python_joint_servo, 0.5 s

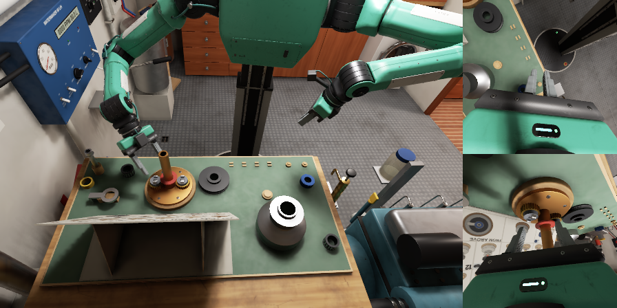R joints -8 52 -3 116 -107 62 -36, 484 -332 1014, 38 52 -77, -81 59 -1, 63. L joints 96 57 -110 138 -81 59 -43, 339 145 1143, -21 -38 -90, -89 46 1, 14. Torso joints 834. Base. Camera 980 -78 1685, -65 0 -76, -7 100 6
right.servo_j([-0.142, 0.915, -0.054, 2.033, -1.867, 1.084, -0.625])
right.gripper.move(0.063)
left.servo_j([1.683, 1.000, -1.917, 2.407, -1.409, 1.021, -0.754])
left.gripper.move(0.014)
torso.move(0.834)
base.move(0.000, 0.000, 0.000)

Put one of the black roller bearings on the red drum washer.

right.servo_j([-0.462, 0.920, 0.241, 1.976, -1.814, 0.954, -0.662])
right.gripper.move(0.057)
left.servo_j([1.681, 0.999, -1.919, 2.404, -1.411, 1.020, -0.755])
torso.move(0.835)
